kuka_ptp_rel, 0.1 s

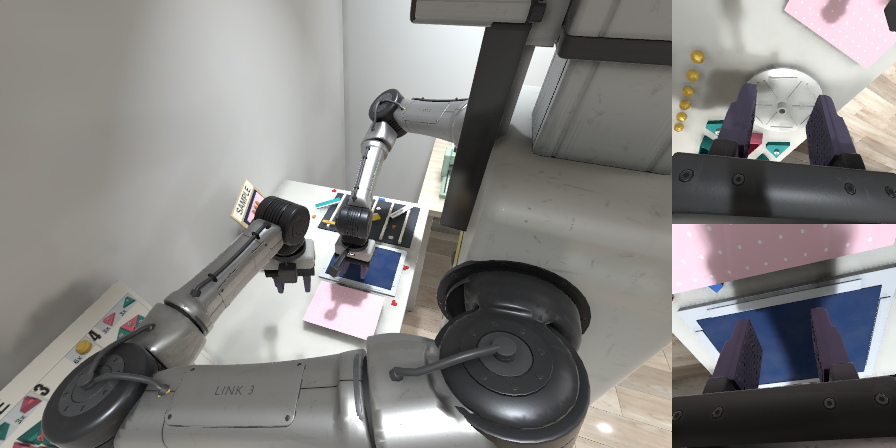R joints 75 41 -120 126 54 -67 4, 322 -170 66, 0 -1 -100, 100 3 0, 44. L joints 76 24 -91 120 76 -91 31, 380 32 218, 0 0 -100, -91 -42 0, 44. Torso joints 587. Base. Camera 111 383 763, 32 -67 -67, -92 -40 -4

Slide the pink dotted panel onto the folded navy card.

R: PTP_REL {A1 0.02, A2 -0.10, A3 -0.02, A4 0.10, A5 -0.07, A6 -0.11, A7 -0.07}
L: PTP_REL {A1 -1.69, A2 -0.22, A3 -1.88, A4 1.32, A5 -2.76, A6 0.69, A7 -2.15}
